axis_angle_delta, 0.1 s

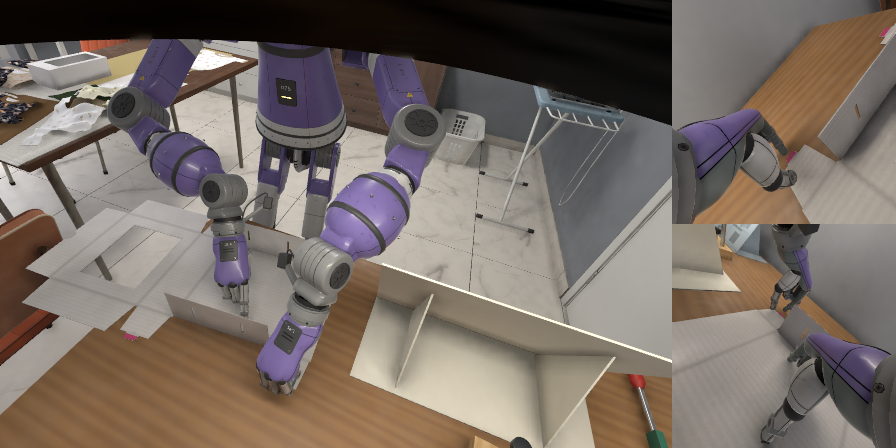R 478 58 12, -3 9 -100, 94 35 0, 70, tips 14 -11 123, 15 106 124, 6 43 75, -10 40 66. L 627 195 27, -3 11 -99, -92 37 7, 15, tips 15 -26 124, 16 -68 125, 6 -44 74, -10 -40 66. Base. Camera 874 281 607, -75 -10 -66, -21 97 10

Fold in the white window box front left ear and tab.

right position: -1.4 0.0 -0.4; rotation: -0.65 -0.70 0.31 0.1; gripper: 7.1; thumb: 0.1 -0.1 0.0; index: 0.0 0.0 0.0; middle: 0.0 0.0 0.0; ring: 0.0 0.0 0.0
left position: 0.0 0.0 0.1; gripper: 1.5; thumb: 0.0 0.1 0.0; index: 0.0 0.0 0.0; middle: 0.0 0.0 0.0; ring: 0.0 0.0 0.0
base: 0.0 0.0 0.0
